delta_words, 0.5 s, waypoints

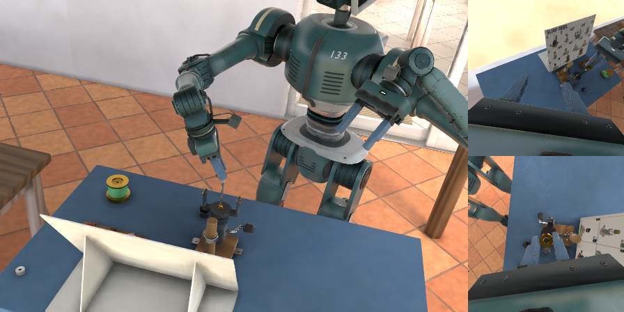R 29 707 984, 41 91 4, 8 0 -100, 26. L 312 535 911, -58 70 -42, -59 1 81, 68. Base. Camera 970, 5 56 83, 100 -9 0

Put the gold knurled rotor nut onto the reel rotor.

R right 6 down 48 away 1 tipaway 0 close 25 L right 0 B500500500
